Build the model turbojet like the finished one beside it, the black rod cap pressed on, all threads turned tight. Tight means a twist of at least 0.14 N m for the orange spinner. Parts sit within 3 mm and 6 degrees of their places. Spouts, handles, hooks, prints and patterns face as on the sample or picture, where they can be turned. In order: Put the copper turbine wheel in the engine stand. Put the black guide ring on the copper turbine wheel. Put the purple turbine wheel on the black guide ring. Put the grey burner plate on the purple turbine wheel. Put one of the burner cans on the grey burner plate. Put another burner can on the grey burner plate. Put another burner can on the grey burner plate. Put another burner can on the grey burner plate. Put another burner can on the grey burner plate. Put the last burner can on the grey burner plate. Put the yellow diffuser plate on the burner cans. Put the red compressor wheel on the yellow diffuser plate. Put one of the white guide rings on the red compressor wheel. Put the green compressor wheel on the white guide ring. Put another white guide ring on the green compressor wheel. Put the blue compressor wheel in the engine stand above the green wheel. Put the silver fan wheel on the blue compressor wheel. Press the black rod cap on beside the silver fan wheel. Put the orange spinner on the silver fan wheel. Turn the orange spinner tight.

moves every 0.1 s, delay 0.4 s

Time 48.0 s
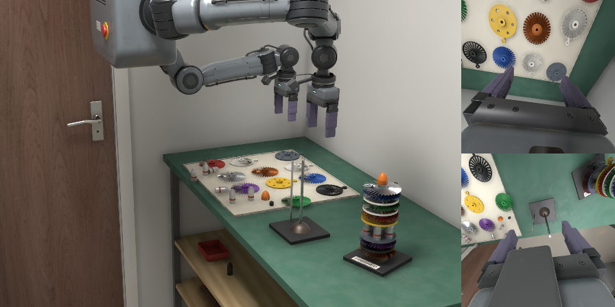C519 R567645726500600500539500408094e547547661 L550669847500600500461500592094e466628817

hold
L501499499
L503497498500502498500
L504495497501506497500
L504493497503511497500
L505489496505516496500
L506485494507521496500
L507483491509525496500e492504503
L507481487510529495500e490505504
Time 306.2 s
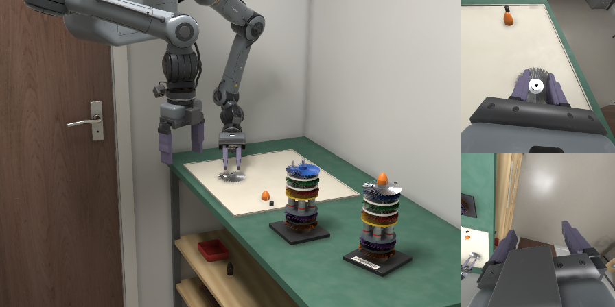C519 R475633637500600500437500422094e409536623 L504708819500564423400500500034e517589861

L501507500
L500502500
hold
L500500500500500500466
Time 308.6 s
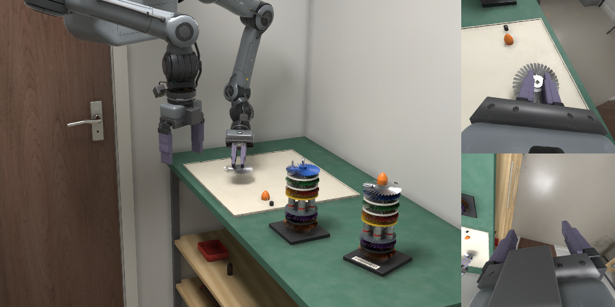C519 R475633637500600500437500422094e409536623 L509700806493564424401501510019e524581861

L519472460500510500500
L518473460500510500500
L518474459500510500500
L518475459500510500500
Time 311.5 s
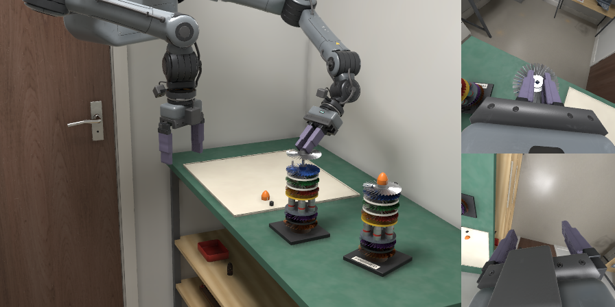C519 R475633637500600500437500422094e409536623 L552654712442564450435500576019e555568802

L499505499504500496500
L499505499503500496500
L499505500502500497500
L500503500
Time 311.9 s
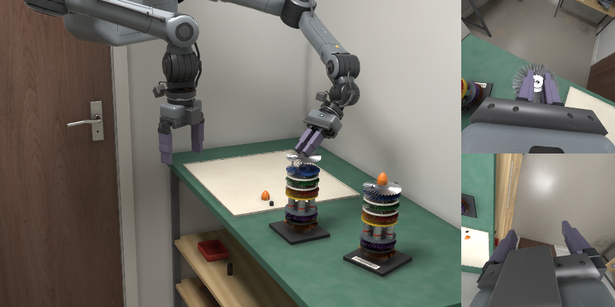C519 R475633637500600500437500422094e409536623 L552656712442565451435500576019e554569802

L500503500499500502500
L501504501497500503500
L501504501497500504500
L501504501497500503500
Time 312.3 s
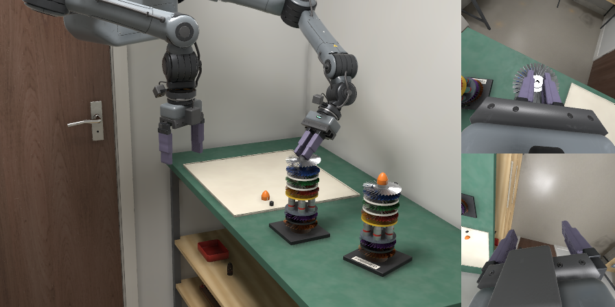C519 R475633637500600500437500422094e409536623 L552658711446570454435500576019e555569801

L501504501498500502500
L500504500
L500504500
hold
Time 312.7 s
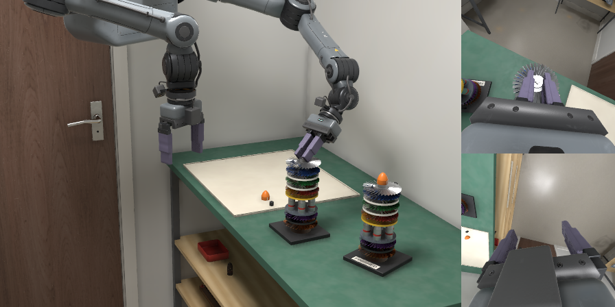C519 R475633637500600500437500422094e409536623 L552660712443566451435500576019e554570800

hold
hold
L500499500500500500515
hold
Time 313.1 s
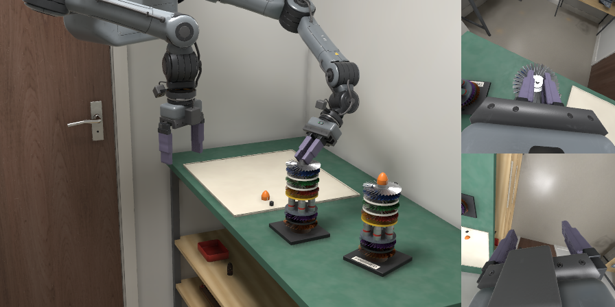C519 R475633637500600500437500422094e409536623 L552662712442564450435500576019e554572799

hold
hold
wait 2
L503498503
L509494507
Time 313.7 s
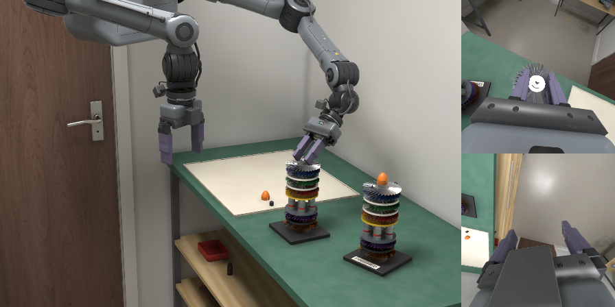C519 R475633637500600500437500422094e409536623 L552662712442564450435500576034e554572799

L513489513500499499496
L516485520501497498500
L510487525503494497500
L498493525506491495500
L488501525507488494500
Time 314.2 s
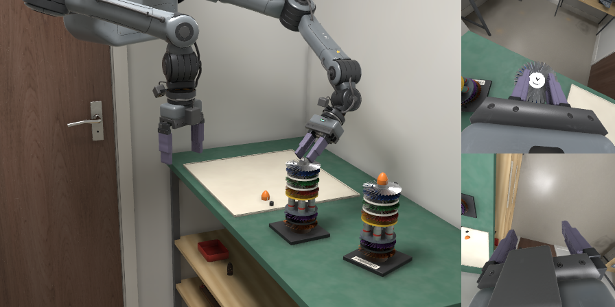C519 R475633637500600500437500422094e409536623 L555660714442565450435500576034e554571800

L487507523508485493500
L488511522508485493500
L488515520509485494500
L489519520509485495500
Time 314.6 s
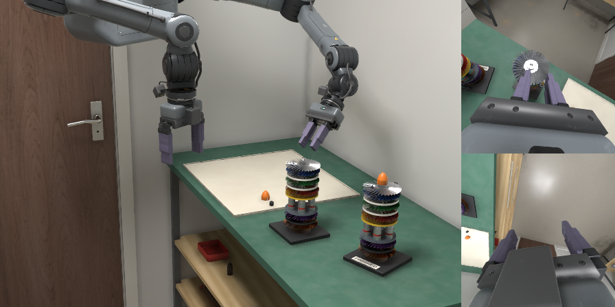C519 R475633637500600500437500422094e409536623 L557655724452571449427500568030e554566814

L490522519509485495500
L490525518510485495500
L491527517510485496500
L491529517511485497500
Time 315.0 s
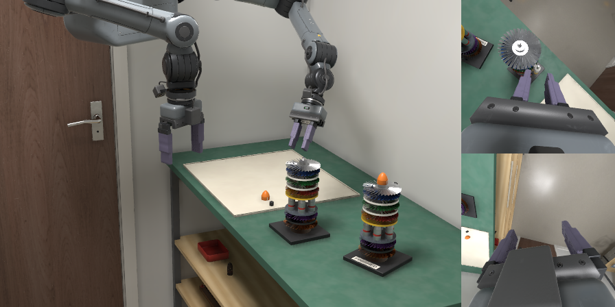C519 R475633637500600500437500422094e409536623 L551661734472582450413500550030e551566830

L491530518511486497500
L491530517511486498500
L491530517511485498500
L490529517511485499500
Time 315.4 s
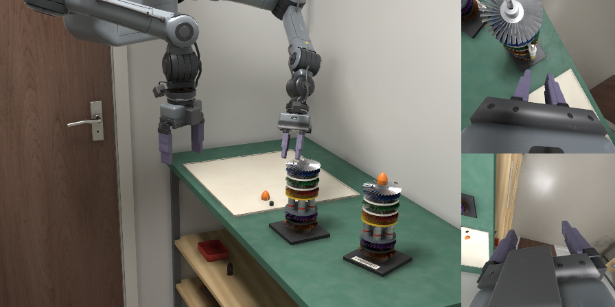C519 R475633637500600500437500422094e409536623 L547672742488590458404500528030e549568834

L490529518511485500500
L490529518511485500500
L489529517511485500500e499515480
L489529517511486501500e498516480
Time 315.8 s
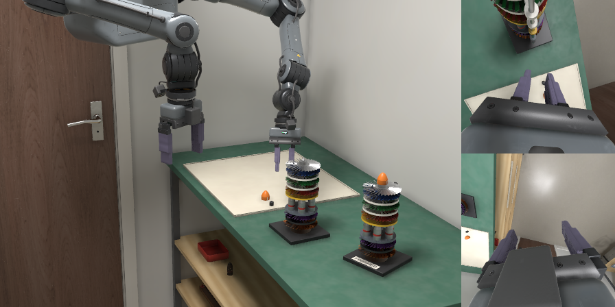C519 R475633637500600500437500422094e409536623 L543686749498596473400500506030e548574830

L491528516510487502500
L492525513508489502500
L495521507505494501500
L498515503502497501500
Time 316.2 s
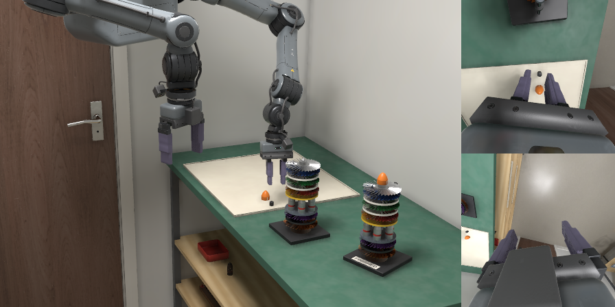C519 R475633637500600500437500422094e409536623 L538699757502599489401500483030e547581824

hold
hold
hold
hold
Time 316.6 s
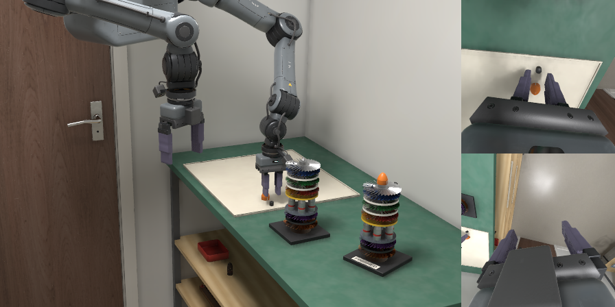C519 R475633637500600500437500422094e409536623 L535709762500600500405500470030e545588817

L500507500
L500513500
L499515500
L500514500
L500508500
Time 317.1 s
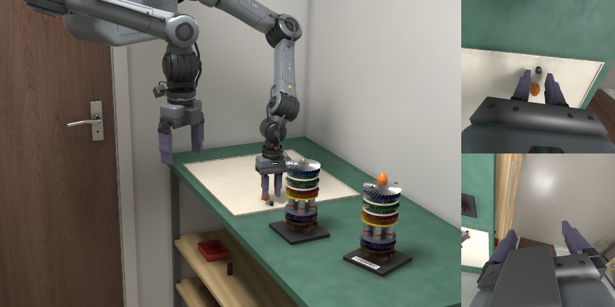C519 R475633637500600500437500422094e409536623 L535710762500600500405500469030e545589817

hold
hold
L500500500500500500470
hold
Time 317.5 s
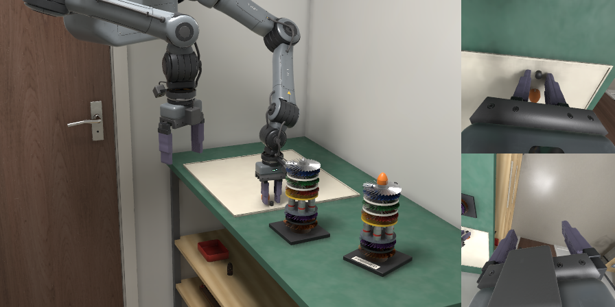C519 R475633637500600500437500422094e409536623 L535716762500600500405500469030e543592814

hold
hold
hold
hold
L500499500
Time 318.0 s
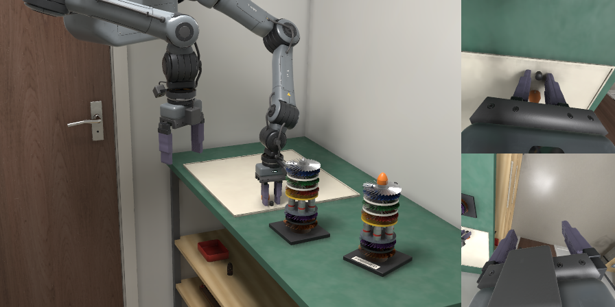C519 R475633637500600500437500422094e409536623 L535717762500600500405500469030e543593814

L500492500
L500482499
L502467496
L503456492500499500500
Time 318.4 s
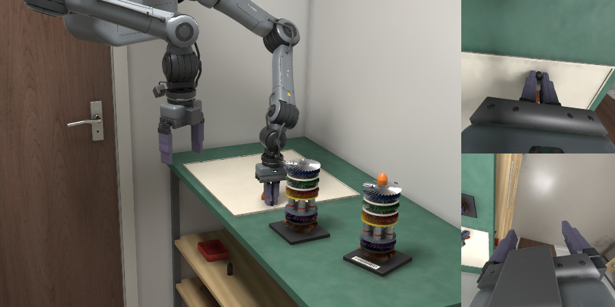C519 R475633637500600500437500422094e409536623 L535717762500600500405500469013e543593814

L505451487
L506451482501498500500
L509453475501497500500
L510457471501497500500
